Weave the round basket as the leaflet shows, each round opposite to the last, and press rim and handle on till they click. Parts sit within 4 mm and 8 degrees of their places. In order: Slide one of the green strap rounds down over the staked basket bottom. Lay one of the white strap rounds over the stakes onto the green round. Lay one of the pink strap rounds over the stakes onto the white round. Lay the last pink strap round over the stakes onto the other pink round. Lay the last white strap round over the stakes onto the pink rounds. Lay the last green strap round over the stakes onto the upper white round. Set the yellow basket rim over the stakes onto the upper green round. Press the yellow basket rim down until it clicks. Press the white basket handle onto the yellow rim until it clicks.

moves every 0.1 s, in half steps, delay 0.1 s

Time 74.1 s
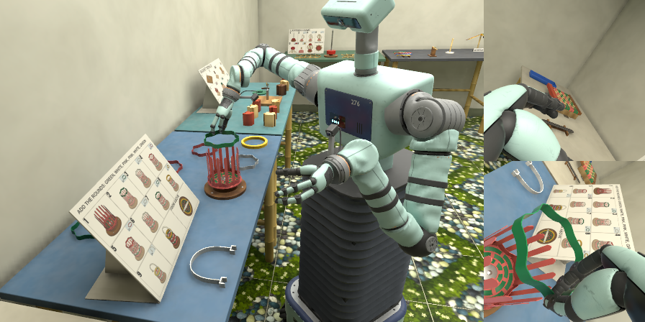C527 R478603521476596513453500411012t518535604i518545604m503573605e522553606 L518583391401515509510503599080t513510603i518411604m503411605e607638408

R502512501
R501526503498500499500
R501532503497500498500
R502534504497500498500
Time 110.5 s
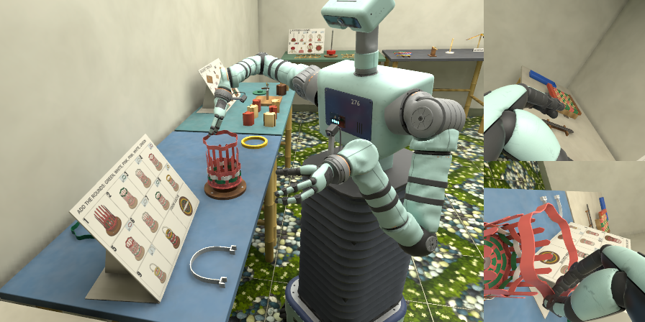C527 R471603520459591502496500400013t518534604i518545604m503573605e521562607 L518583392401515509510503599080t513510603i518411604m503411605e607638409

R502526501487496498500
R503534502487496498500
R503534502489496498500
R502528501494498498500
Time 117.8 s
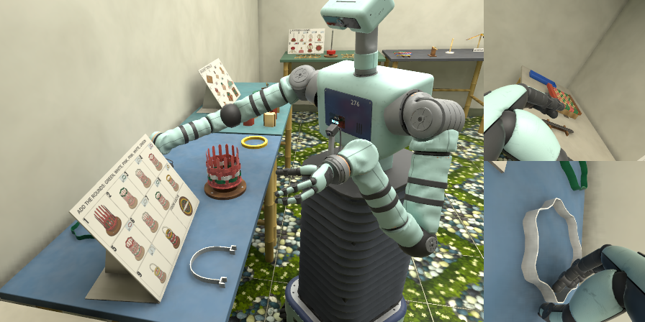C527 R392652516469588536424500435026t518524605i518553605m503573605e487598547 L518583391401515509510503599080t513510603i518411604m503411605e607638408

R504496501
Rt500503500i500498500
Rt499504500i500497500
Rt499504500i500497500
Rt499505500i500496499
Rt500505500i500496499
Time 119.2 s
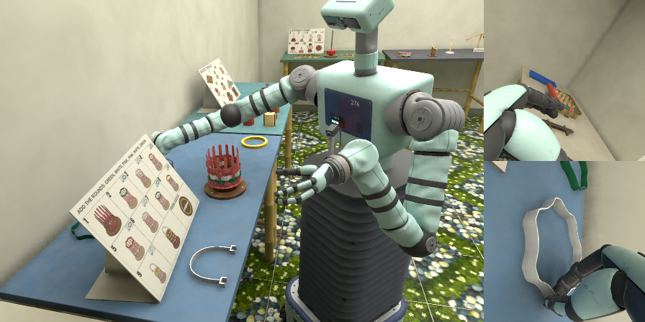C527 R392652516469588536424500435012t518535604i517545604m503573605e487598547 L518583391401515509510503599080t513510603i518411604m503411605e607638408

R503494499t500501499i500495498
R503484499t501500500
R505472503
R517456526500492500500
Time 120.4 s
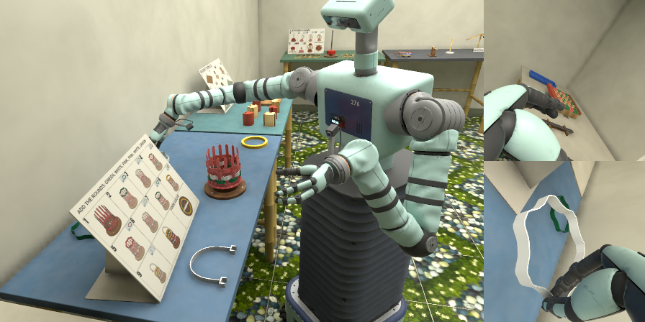C527 R412621527457588521455500410013t518532605i518543603m503573605e496586583 L518583391401515509510503599080t513510603i518411604m503411605e607638408

R568436493499466497500
R568440488499466497500
R569444486498464499500
R571450485498464499500
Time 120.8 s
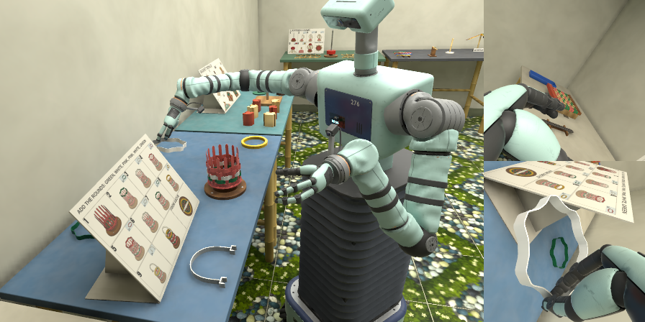C527 R427608525453588510481500402013t518532605i517543603m503573605e502575593 L518583392401515509510503599080t513510603i518411604m503411605e607638408

R573452481499464497500
R576458481499464497500
R577464479499464497500
R579472479499464497500e520474513
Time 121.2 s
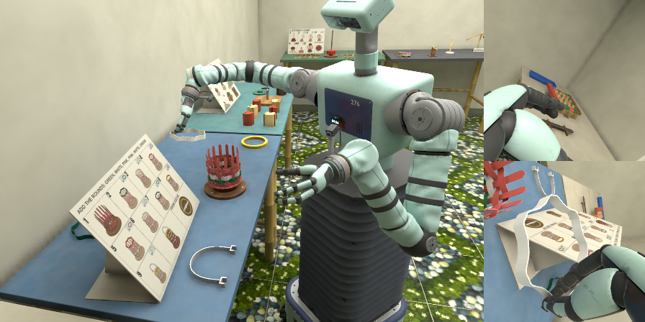C527 R443599521453588497508500400013t518532605i517542603m503573605e508567598 L518583392401515509510503599080t513510603i518411604m503411605e607638408

R581484480498466499500e520486513
R580502482500468500500 Le497502501
R575518485501470498500
R557524490499478497500
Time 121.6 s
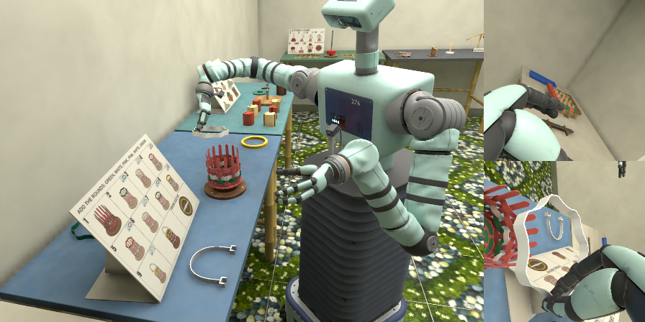C527 R460598517455588486532501405013t518532605i517542603m503573605e512564602 L518583392401515509510503599080t513510603i518411604m503411605e607638408

R539524495498488499500
R523514498
hold
R504496501
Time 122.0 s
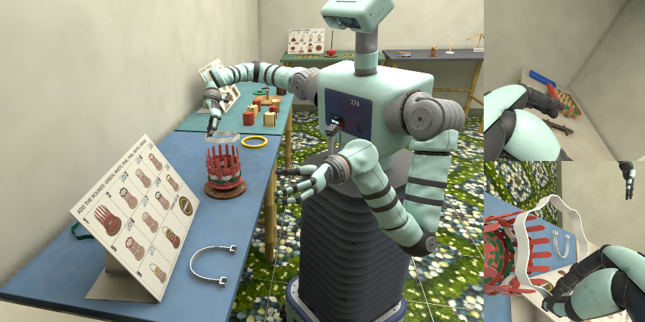C527 R467603516457588482540500408013t518532605i517542603m503573605e515569604 L518583392402515509510503599080t513510603i518411604m503411605e607638408

hold
R503498499501500498500
R502508497507504497500
R502518494514508497500
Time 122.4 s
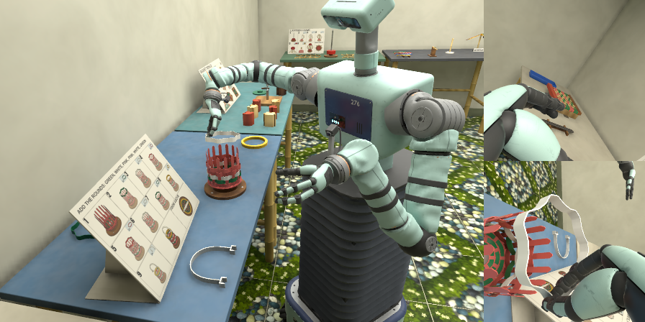C527 R467603516457589483539501408013t518532605i517542603m503573605e515569604 L518583392401515509510503599080t513510603i518411604m503411605e607638408

R503526492521510495500
R503528492521512495500
R502526497514508497500
R503522499
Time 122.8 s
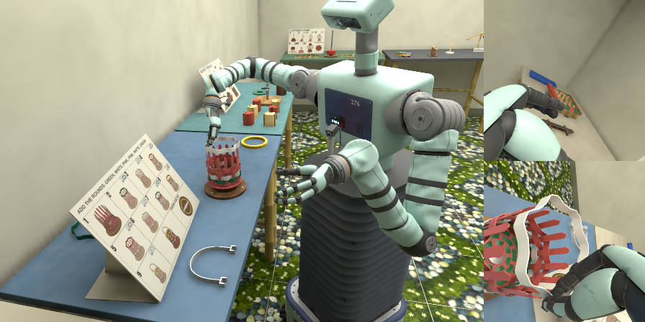C527 R467610515460592499532513406013t518532605i517542603m503573605e510563600 L518583391401515509510503600080t513510603i518411604m503411605e607638408

R503516502
R503516502
R503522499
R503528499
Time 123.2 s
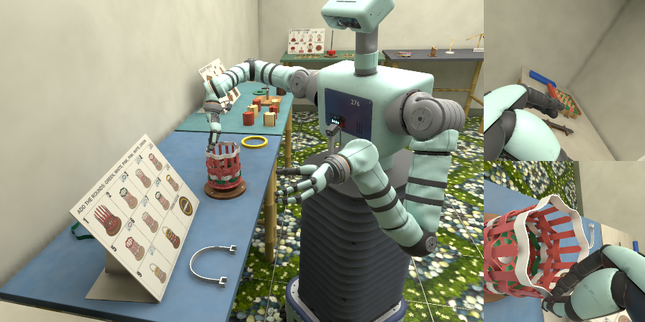C527 R467614515460592500532514406013t518532605i517542603m503573605e509566600 L518583392401515509510503599080t513510603i518411604m503411605e607638408

R503532499
R503530499
R504520501t500502499i500496498
R506512499t501501499i500495498
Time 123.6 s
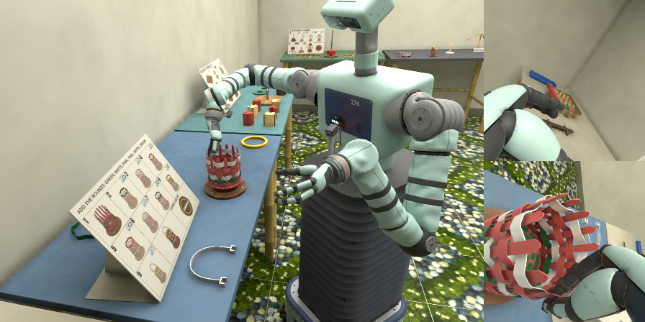C527 R467622515460592500532514406014t517531605i517542603m503573605e509571599 L518583391402515509510503599080t513510603i518411604m503411605e607638408

hold
Rt501504499i499495498
R503496499t501508498
Rt501508498
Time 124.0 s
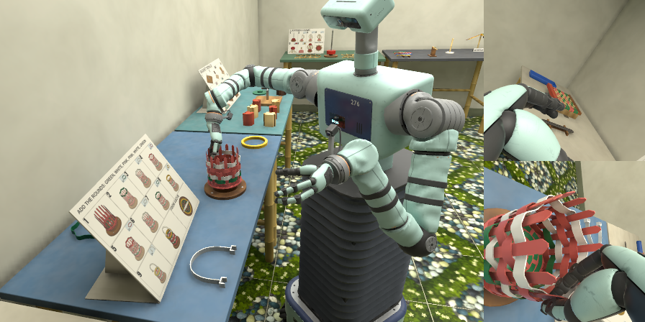C527 R467624515460592500532513406015t517529605i517540602m503573605e509572599 L518583391401515509510503599080t513510603i518411604m503411605e607638408

Rt502498499i500503501
Rt503498499i500502500
Ri500502500
Rt503497500i500502500
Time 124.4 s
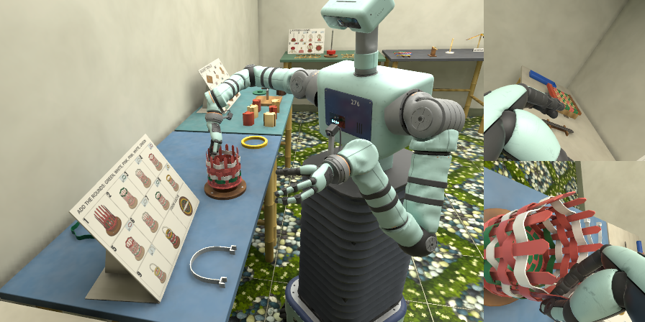C527 R467624515460592500532513406016t518528605i517541603m503573605e509572599 L518583392401515509510503599080t513510603i518411604m503411605e607638408

Rt502494501i500503501
Rt501492501i500503501
Rt499494501i500504501
Rt497499500i500504501
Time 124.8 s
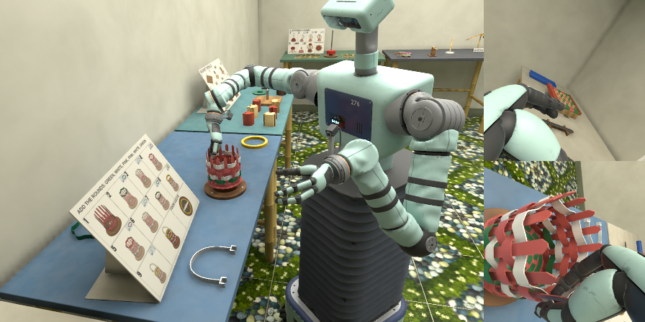C527 R467624515460592500532513406024t521522605i517545603m503573605e509572599 L518583391401515509510503599080t513510603i518411604m503411605e607638408

Rt497503499i501504501
Ri501504501
Ri501504501
Ri500504501
hold
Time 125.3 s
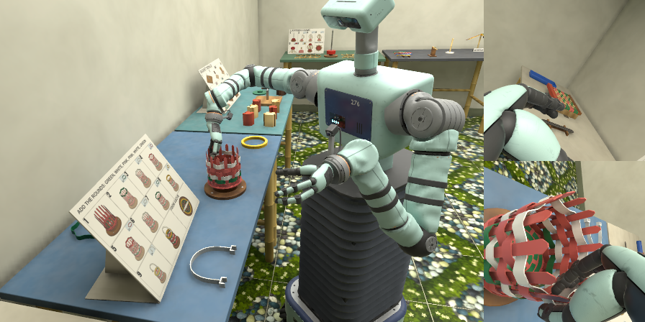C527 R467624515460592500532514406025t518524605i518551605m503573605e509572599 L518583391401515509510503599080t513510603i518411604m503411605e607638408

R503494499
R503480499
R503464499
R503450499
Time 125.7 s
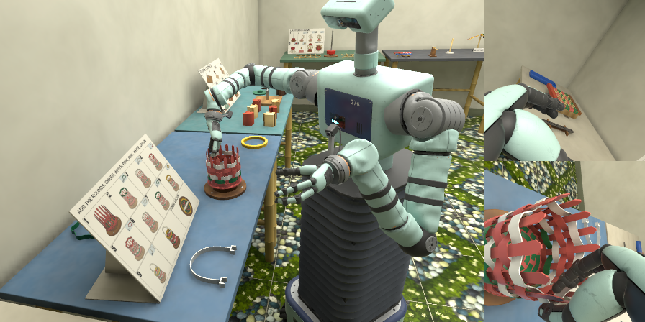C527 R467621515460592500532514406026t518524605i518553605m503573605e509571599 L518583392401515509510503599080t513510603i518411604m503411605e607638408

R499440502499500502500
R486438510496500502500
R467440521494500506500
R449446533490500508500
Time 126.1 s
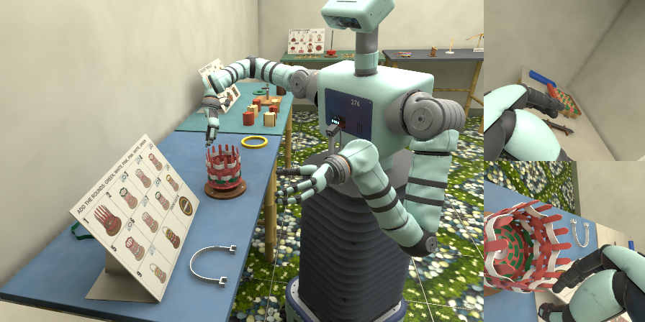C527 R464608516459591498532512406026t518524605i518553605m503573605e510563600 L518583391401515509510503599080t513510603i518411604m503411605e607638408

R435452539488500511500
R428458543488500511500
R427464545488500511500
R432470541488500511500
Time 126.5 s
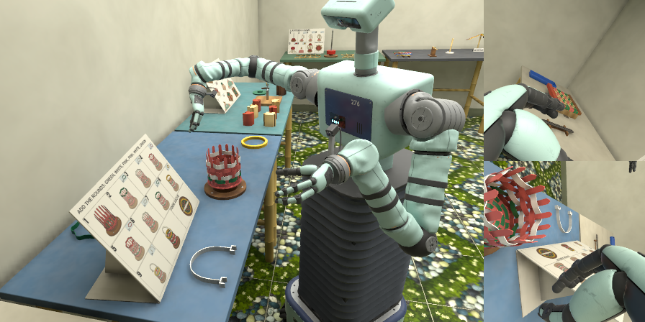C527 R448599525452587489532505405026t518524605i518553605m503573605e511563601 L518583392401515509510503599080t513510603i518411604m503411605e607638408

R437474537492500509500
R448482530493500507500
R465490520
R483494510499502504500
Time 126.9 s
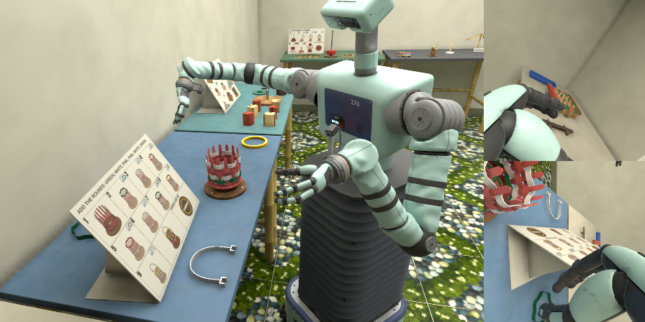C527 R435594532448584482532500405026t518524605i518553605m503573605e508570599 L518583392402515509510503599080t513510603i518411604m503411605e607638408

R498496503501502503500
R503496499
hold
hold
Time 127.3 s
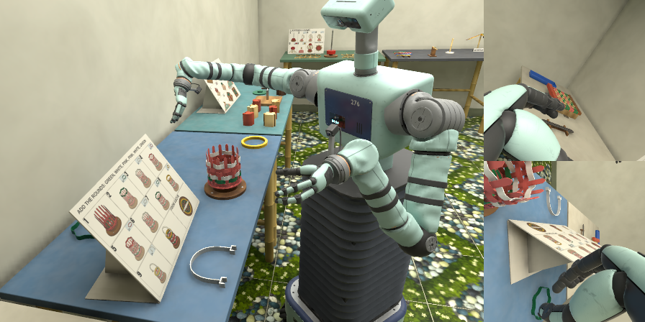C527 R433594533447583483531500405026t518524605i518553605m503573605e507571598 L518583392401515509510503599080t513510603i518411604m503411605e607638408

hold
R504496501
R507496504 B500500502
R507496507500502500500 B501499504
R509496508 B501499505
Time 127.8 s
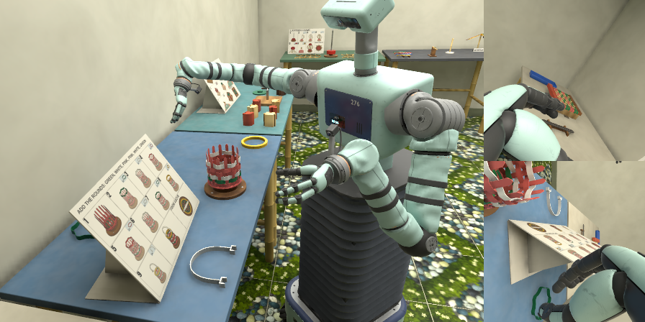C527 R433594533447583483532500405026t518524605i518553605m503573605e508570598 L518583391401515509509503600080t513510603i518411604m503411605e607638408

R508498510500502500500 B501499505
R510496514 B501498507
R512496518500504500500 B501498508
R513496521 B501498509
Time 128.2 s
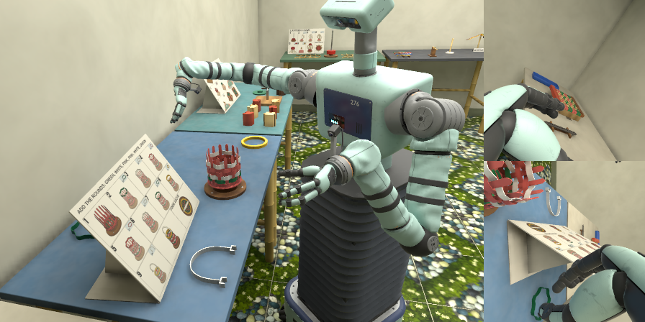C527 R433594533447583482532500405026t518524605i518553605m503573605e507570599 L519583390401515507507503600080t513510603i518411604m503411605e608638409

R515496520500504500500e519492515 B501497511
R516498523500506500500e519492518 B501497512
R517498526502506501500 B502497513
R518496527502506501500 B502497514
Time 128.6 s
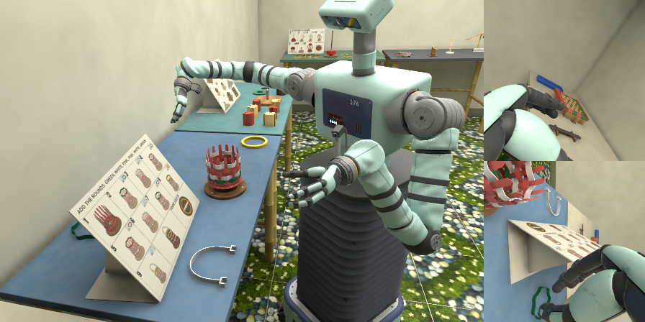C527 R433594533447583482531500405026t518524605i518553605m503573605e507568600 L522583388401515504504503600080t513510603i518411604m503411605e610638410

R517496528500506500500 B502496515
R519496532500506500500 B502496516
R520498535501506498500 B502496517
R523498535501506498500 B502496518
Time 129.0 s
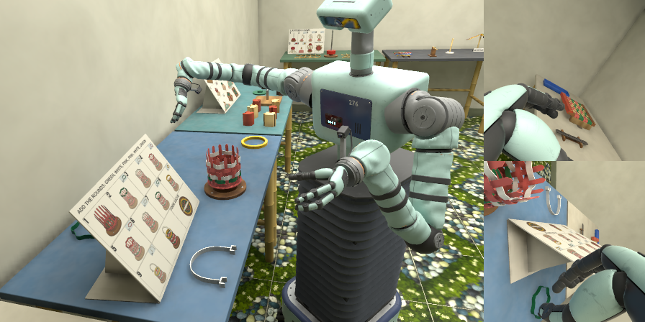C527 R433594533447583482531500405026t518524605i518553605m503573605e506571601 L526583385401515499499503600080t513510603i518411604m503411605e612638411

R523496535500508500500 B502496519
R523496537500508500500e528510519 B503495519
R524496540500508500500 B503495520
R523498542500508500500 B503495521
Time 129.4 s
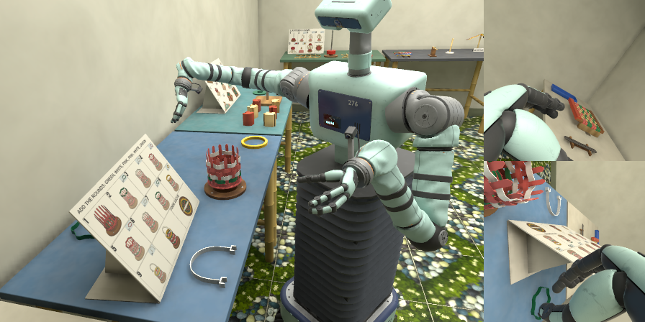C527 R434594533447583482531500405026t518524605i518553605m503573605e505575601 L531583382401515493493503600080t513510603i518411604m503411605e615638413

R524496543501508498500 B503495522
R524496543501510498500 B503495522
R526496544500510500500 B503495522
R528496545502508501500 B503494523
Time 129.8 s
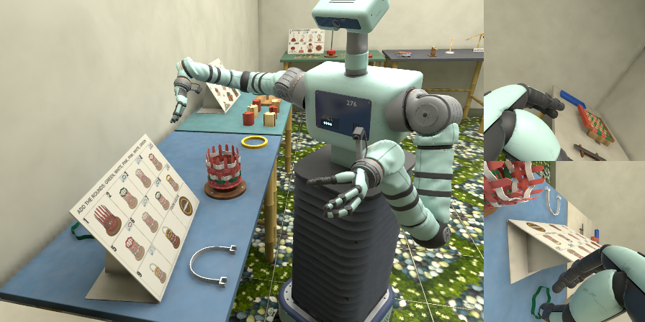C527 R433594533447583483531500405026t518524605i518553605m503573605e504579601 L536583379402515486486503599080t513510603i518411604m503411605e618638415

R526498547500508500500 B503494524
R525498548501510498500 B503495524
R526496547501510498500 B503495523
R530496545500510500500 B503494524
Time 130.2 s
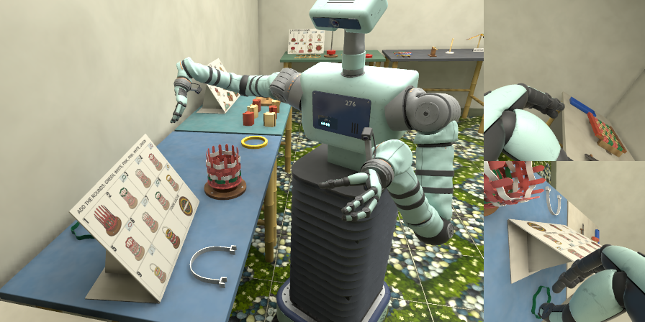C527 R433594533447583483531500405026t518524605i518553605m503573605e503583600 L543583376403515479479503598080t513510603i518411604m503411605e622638418

R528496548500510500500 B503494524
R525498548500508500500 B503494524
R526498547500508500500 B503494524
R526496547501510498500 B503494524
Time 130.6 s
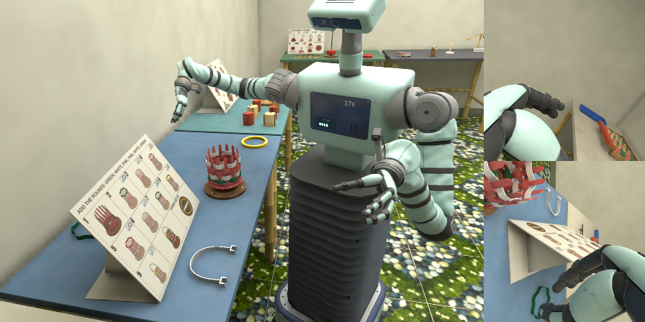C527 R434594533447583482531500405026t518524605i518553605m503573605e502586598 L550583373405515472472503596080t513510603i518411604m503411605e625638421

R526496547501510498500 B503495524
R529496546500510500500 B503495524
R528496545500510500500 B503494523
R525498546500508500500 B503494523
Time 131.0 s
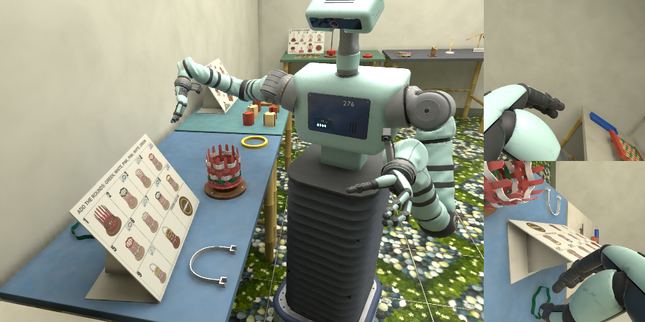C527 R434594533447583483531500405026t518524605i518553605m503573605e502588596 L557583371408515465465503594080t513510603i518411604m503411605e629638425

R522498546500508500500 B503495522
R524496543501508498500 B503495521
R525496541503508499500 B503495521
R524496540502508501500 B503495521
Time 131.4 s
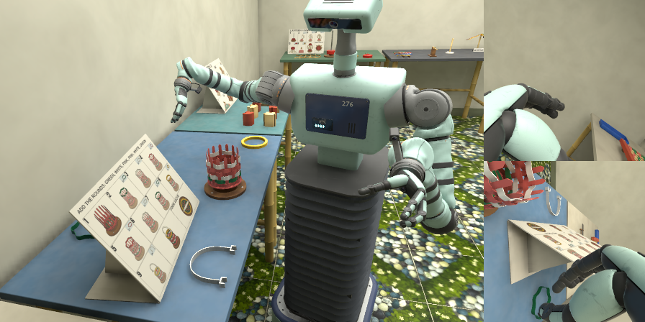C527 R434594533447583483531500405026t518524605i518553605m503573605e503589594 L563583370410515458458503591080t513510603i518411604m503411605e631638428

R524498540500508500500 B502495520
R522498539500508500500 B502496519
R520496538500508500500 B503496518
R521496533500506500500 B502496517
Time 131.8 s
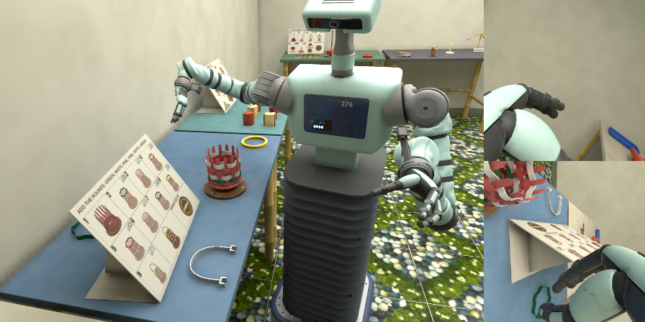C527 R434594533447583483531500405026t518524605i518553605m503573605e504590592 L569583369413515453453503588080t513510603i518411604m503411605e633638432

R519496529501506498500 B502496516
R518496531500506500500 B502496516
R516498530500506500500 B502497515
R515496527500506500500 B502497513
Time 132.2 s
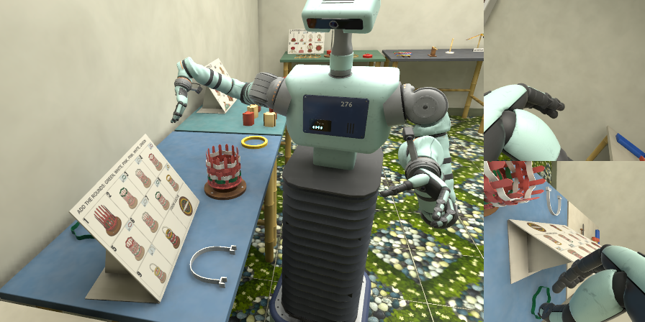C527 R434594533447583483531500405026t518524605i518553605m503573605e505590590 L574583369415515449448503586080t513510603i518411604m503411605e635638434

R514496522500504500500 B502497512
R513498521500504500500 B501497511
R511496519500504500500 B501498510
R511496519500504500500 B501498509
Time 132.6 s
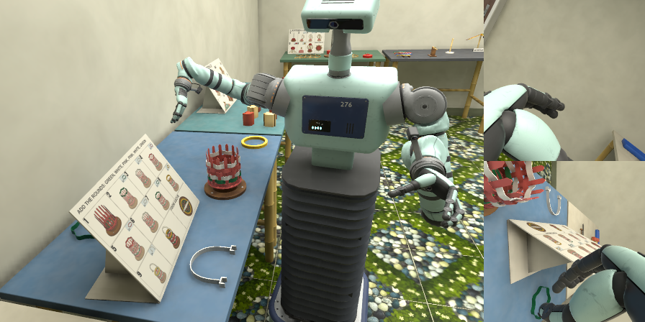C527 R434594533447583483531500405026t518524605i518553605m503573605e505590588 L577583368417515446445503584080t513510603i518411604m503411605e636638437

R510496514 B501498507
R508496510500502500500 B501498506
R506498509 B501499505
R504498508 B500499503
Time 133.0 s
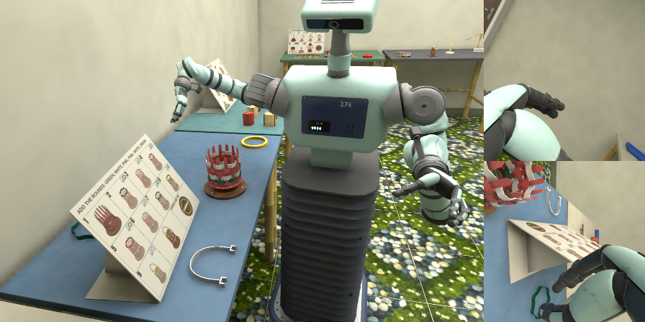C527 R433594533447583482531500405026t518524605i518553605m503573605e506590587 L580583368419515444444503582080t513510603i518411604m503411605e637638438

R506496506 B500499502
R505496503500502500500
hold
hold
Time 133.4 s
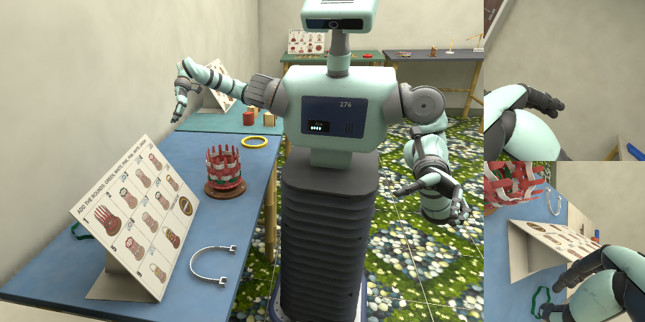C527 R434594533447583483531500405026t518524605i518553605m503573605e506590586 L580583369419515443443503582080t513510603i518411604m503411605e637638438

R487482487e467506492
R470468470e432512483
R449476451e414514474 Le500500500
R434490436e410508468
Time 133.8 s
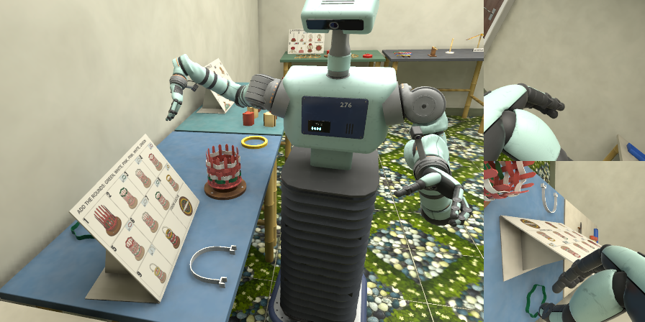C527 R429590528447583483531500405026t518524605i518553605m503573605e499591585 L580583369419515443443503582080t513510603i518411604m503411605e636639438

R429504433
R431516434
R434524434
R435530435
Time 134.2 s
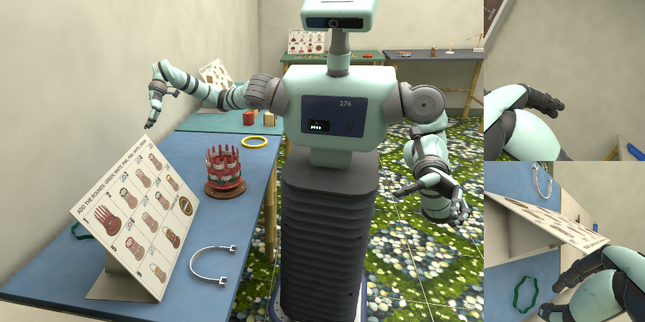C527 R413593513448583483531500405026t518524605i518553605m503573605e480592577 L580583368419515443443503582080t513510603i518411604m503411605e637638439

R436534438
R436538438
R438540439
R439542440e452522439
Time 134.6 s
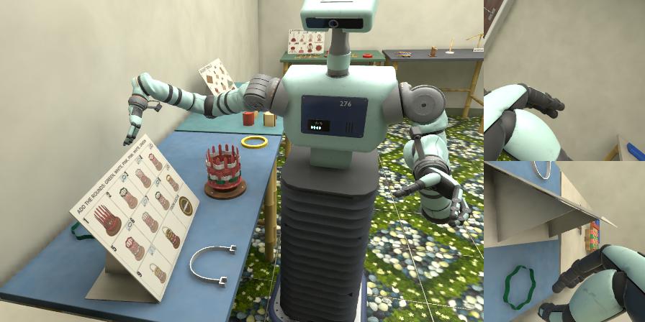C527 R400600500448583483531500405026t518524605i518553605m503573605e466595565 L580583368419515443443503582080t513510603i518411604m503411605e637638439

R440546443
R440548443
R440550443
R441554444
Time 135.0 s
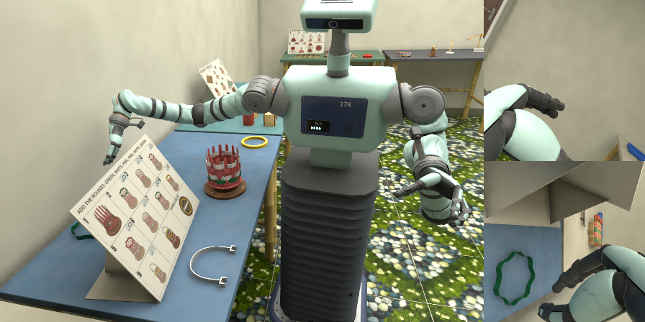C527 R385611487448583483531500405026t518524605i518553605m503573605e456598551 L580583368419515443443503582080t513510603i518411604m503411605e637638438

R443556445
R445556446
R450554449
R457552457
